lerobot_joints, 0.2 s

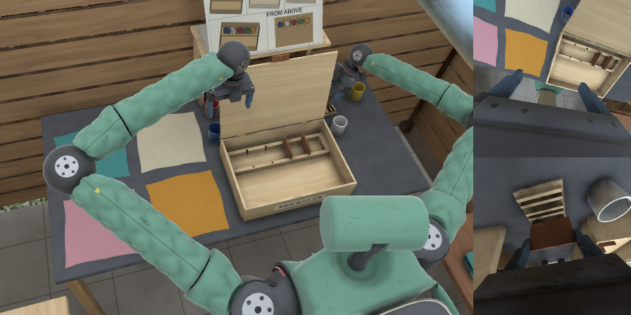R joints 92 62 -99 88 -60 72 -73, 820 -412 101, -3 50 -87, -100 -5 0, 82. L joints 116 41 -90 113 -65 97 -106, 634 99 405, 0 0 -100, 0 -100 0, 110. Torso joints 574. Base. Camera -169 453 1450, 50 -25 -83, -35 -93 7
{"right_j1.pos": 91.9, "right_j2.pos": 61.6, "right_j3.pos": -99.2, "right_j4.pos": 88.1, "right_j5.pos": -60.2, "right_j6.pos": 71.8, "right_j7.pos": -72.9, "right_grip.pos": 74, "left_j1.pos": 116.0, "left_j2.pos": 40.6, "left_j3.pos": -90.1, "left_j4.pos": 113.3, "left_j5.pos": -65.3, "left_j6.pos": 97.3, "left_j7.pos": -105.6, "left_grip.pos": 100, "t1.pos": 574.3, "forward.pos": 0.0, "left.pos": 0.0, "turn_left.pos": 0.0}

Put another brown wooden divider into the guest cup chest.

{"right_j1.pos": 92.7, "right_j2.pos": 64.1, "right_j3.pos": -98.4, "right_j4.pos": 88.6, "right_j5.pos": -60.1, "right_j6.pos": 74.2, "right_j7.pos": -74.0, "right_grip.pos": 65, "left_j1.pos": 116.0, "left_j2.pos": 40.7, "left_j3.pos": -90.1, "left_j4.pos": 113.4, "left_j5.pos": -65.3, "left_j6.pos": 97.3, "left_j7.pos": -105.7, "left_grip.pos": 100, "t1.pos": 574.3, "forward.pos": 0.0, "left.pos": 0.0, "turn_left.pos": 0.0}
